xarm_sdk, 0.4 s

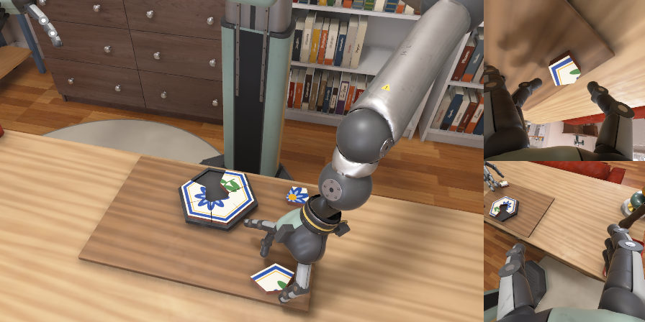R 460 -330 270, 61 46 -64, 60 -80 0, 126, tips 0 -75 145, 23 74 147, 0 74 147, -23 74 147. L 656 336 53, 22 -33 -92, 76 65 -5, 74, tips 0 47 145, 23 -100 132, 0 -44 147, -23 -103 129. Base. Camera 1019 418 693, -66 -27 -70, -37 93 0
right.set_servo_cartesian([459.8, -330.0, 270.4, 179.9, -50.1, 37.0])
right.set_gripper_position(850)
right.move_thumb(0.0, -75.3, 145.1)
right.move_index(23.0, 73.7, 146.7)
right.move_middle(0.0, 73.7, 146.7)
right.move_ring(-23.0, 73.7, 146.7)
left.set_servo_cartesian([656.3, 336.3, 52.7, -176.6, 23.2, 131.9])
left.set_gripper_position(497)
left.move_thumb(0.0, 47.4, 145.2)
left.move_index(23.0, -99.6, 131.9)
left.move_middle(0.0, -44.0, 146.8)
left.move_ring(-23.0, -102.5, 129.2)
base.move(0.0, 0.0, 0.0)

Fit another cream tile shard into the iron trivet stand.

right.set_servo_cartesian([460.1, -330.0, 270.4, 179.9, -50.1, 37.1])
right.move_index(23.0, 73.6, 146.8)
right.move_middle(0.0, 73.6, 146.8)
right.move_ring(-23.0, 73.6, 146.8)
left.set_servo_cartesian([655.1, 334.3, 32.9, -176.7, 23.2, 131.9])
left.set_gripper_position(294)
left.move_thumb(0.0, 32.0, 145.3)
left.move_index(23.0, -102.2, 129.4)
left.move_middle(0.0, -26.6, 146.8)
left.move_ring(-23.0, -102.9, 128.6)
